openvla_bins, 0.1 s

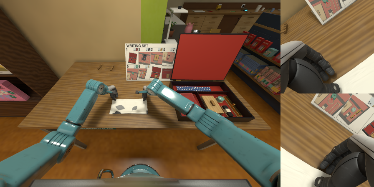R 27 32 689, -18 71 68, 1 -69 72, 18, tips 15 30 124, 21 64 125, 4 63 126. L -182 30 689, 17 71 68, -1 69 -72, 18, tips 15 -30 124, 21 -64 126, 4 -63 125. Base. Head 0 49. Camera 1363, 0 -66 -75

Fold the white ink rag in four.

128 125 130 139 129 127 50 128 128 128 128 128 128 128 128 128 128 125 131 139 129 127 48 128 128 128 128 128 128 128 128 128 128 128 128 128 128
